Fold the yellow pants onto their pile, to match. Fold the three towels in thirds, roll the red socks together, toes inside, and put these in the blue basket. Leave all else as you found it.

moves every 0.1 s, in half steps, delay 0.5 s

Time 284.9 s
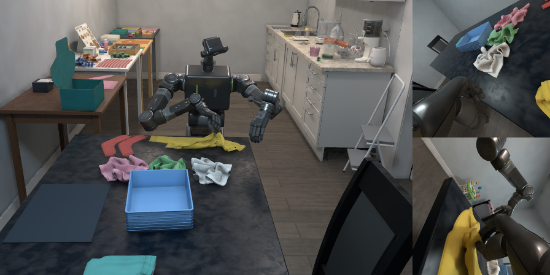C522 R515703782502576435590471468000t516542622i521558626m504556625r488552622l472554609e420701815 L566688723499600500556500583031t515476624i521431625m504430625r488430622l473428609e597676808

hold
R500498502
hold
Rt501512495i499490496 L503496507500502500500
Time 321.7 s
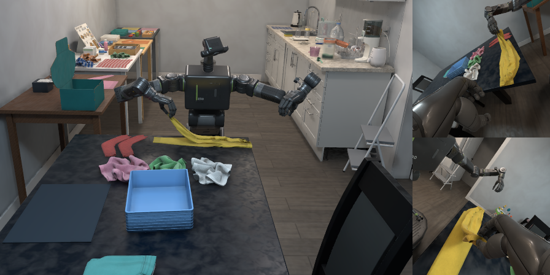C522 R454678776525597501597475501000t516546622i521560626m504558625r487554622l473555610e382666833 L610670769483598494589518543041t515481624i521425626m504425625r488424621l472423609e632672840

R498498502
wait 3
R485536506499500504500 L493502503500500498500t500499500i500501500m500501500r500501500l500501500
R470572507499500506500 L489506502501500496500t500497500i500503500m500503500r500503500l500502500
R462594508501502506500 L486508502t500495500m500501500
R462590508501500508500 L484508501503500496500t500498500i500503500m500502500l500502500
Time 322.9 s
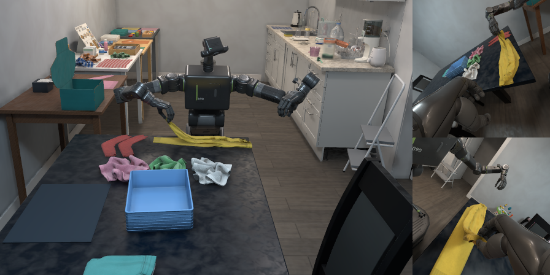C522 R451687777523597500597477501000t516546622i521560626m504558625r487554622l473555610e380668836 L609671769485599494589516543039t515480624i521427626m504427625r488426621l472424609e632672840

R491548505499500520500 L473514502503492494500t500501501i500500501
R495540503499500516500 L473512502503492496500t500498500i500502500l500501500
R498524502t501509497i499489497m500496499r500501500l500501500 L473512502503492496500t501493498i500504499m500502499
Rt500497500i499496498m501500500r500505500l500505500 L473514502501492496500t500501500i500499500m500501500
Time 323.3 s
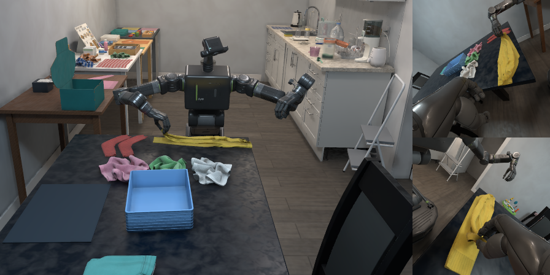C522 R445703778513599501599487501000t516546622i521560626m504558625r487554622l473555610e378671841 L605674769490599496588511546030t515474624i521431625m504429625r488429621l472427609e632673840

R498498502t499488502i500501499m500503500r500508500 L473516502501494496500i500498500
Rt499489502i500500499m500502500r500505500l500506500 L476516500501494496500
Rt499484502i500507500m500508501r500508500l500507500 L474518500503494494500
R498498502t500493501i500503501m500503501r500503500l500505500 L474516500503494494500
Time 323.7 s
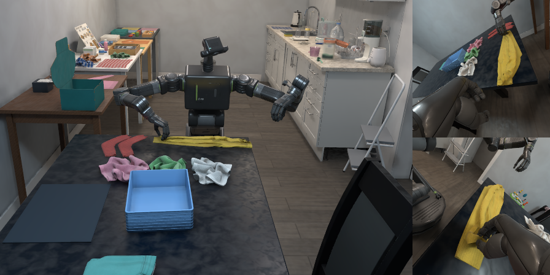C522 R443712779500600500600500501000t516545622i521560626m504558625r487554622l473555610e378672840 L600677769493600498586507551028t515474624i521432626m504430625r488430621l472428609e632675841

Rt500492500i500508500m500508500r500508500l500508500 L473516502501494496500
R498494502t500495500m500505500r500506500l500507500 L475516502501494496500
R502478502500504500500t500496500i500505500 L477514502500492498500
R502458500500508500500 L479510503500492500500
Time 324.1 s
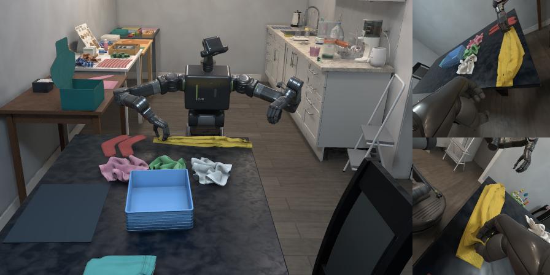C522 R442712779500600500600500501010t515535624i521560625m504560625r487560622l473561610e379672840 L595681769496600499584504555029t515475624i521431625m504431625r488430621l473428609e632677841

R504448501500510500500 L481510503500492500500
R510446502500512500500 L482510501500494500500
R534450501500518500500 L482510501500496500500
R559452497500524500500 L484508501500496500500
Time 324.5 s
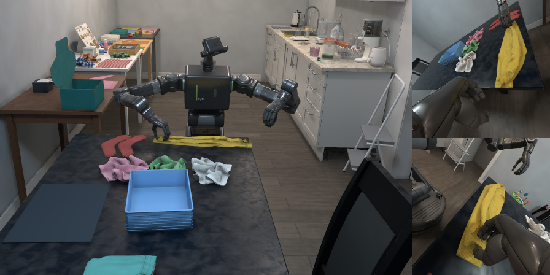C522 R442712779500600500600500501027t515526624i521568625m504568625r487568622l473570610e378672840 L590684768500600500581500558029t515475624i521431625m504431625r488430621l473428609e631678841

R576454496500528500500 L486506502
R580454497500530500500e520482463 L486506502500498500500
R579454499500530500500 L484508501500498500500
R577454498500530500500 L484508501500496500500
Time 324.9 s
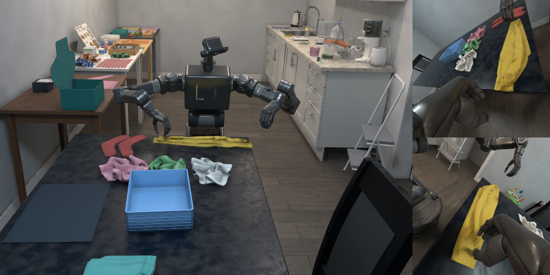C522 R444702778500600500600500493029t515525624i521569625m504569625r487569622l473572610e378669840 L586687768500600500578500562029t515475624i521431625m504431625r488430621l473428609e631679841

R577456498500530500500 L484508501
R571458497500530500500 L486506502
R547472499500520500500 L489502502
R518486501
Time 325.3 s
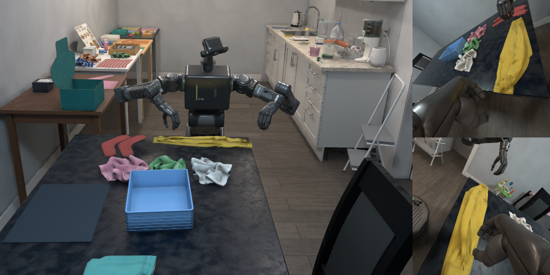C522 R458694778500600500597500474029t515525624i521569625m504569625r487569622l473572610e381667834 L583689768500600500577500564029t515475624i521431625m504431625r488430621l473428609e630681841

hold
R498498502
L500498502
R518504503498504500500 L491502503500498500500t500498500i500501500
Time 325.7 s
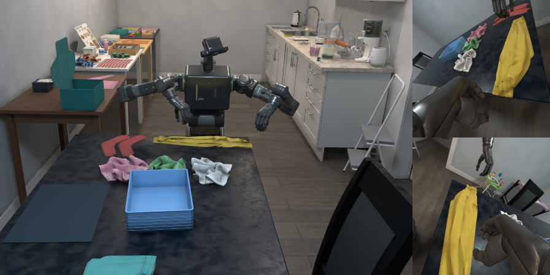C522 R473685777499600500589501455029t515525624i521569625m504569625r487569622l473572610e388663825 L580691768500600500576500565029t515475624i521431625m504431625r488430621l473428609e630682841

R550512504498514500500 L477508502500496500500t501494499i500503500m500501500
R576520506500522500500 L467512505500494500500t500499500i500501500m500501500r500501500l500501500
R586522506500524498500 L463514506500494500500t500502500
R588522506498524498500e559496451 L463514506498494500500t499503501
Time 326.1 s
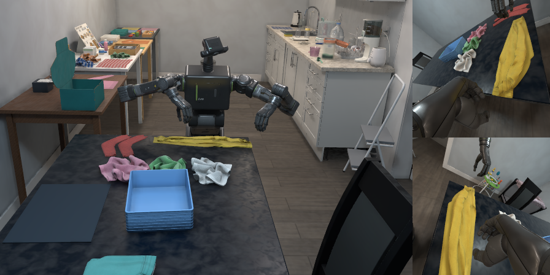C522 R474685777499600501589501454029t515525624i521569625m504569625r487569622l473572610e389662823 L579691768500600500576500565029t515475624i521431625m504431625r488430621l473428609e630682841

R588522506498524500500 L461514506498496500500
R586522506498524500500 L463512504500496500500t500498500i500501500
R586522506500526498500 L461512504500494500500t500499500i500500501
R578528507500526498500 L461516504t501500500i500500501
